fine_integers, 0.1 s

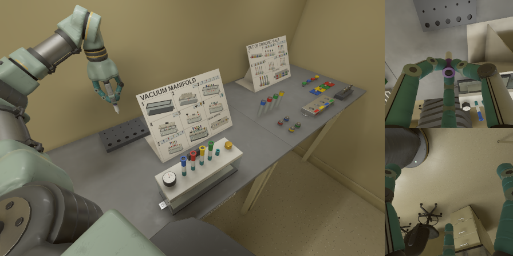R 333 -430 441, 0 0 -100, 14 -99 0, 142, tips 0 -84 145, 73 42 146, -72 42 146. L 361 594 265, 0 1 -100, 100 2 1, 9, tips 0 12 146, 11 -6 146, -11 -6 145. Base. Head 35 42. Camera 92 49 612, 60 43 -68, 58 -82 0
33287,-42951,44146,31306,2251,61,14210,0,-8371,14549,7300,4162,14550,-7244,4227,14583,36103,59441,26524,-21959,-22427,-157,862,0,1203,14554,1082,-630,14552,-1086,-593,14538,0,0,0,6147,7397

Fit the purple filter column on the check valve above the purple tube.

33303,-42944,44150,31320,2252,51,14210,0,-8381,14544,7309,4162,14544,-7241,4147,14578,36430,52776,25771,-21969,-22453,-2,0,0,-242,13757,-700,377,13360,707,409,13342,16,0,1,6164,7398
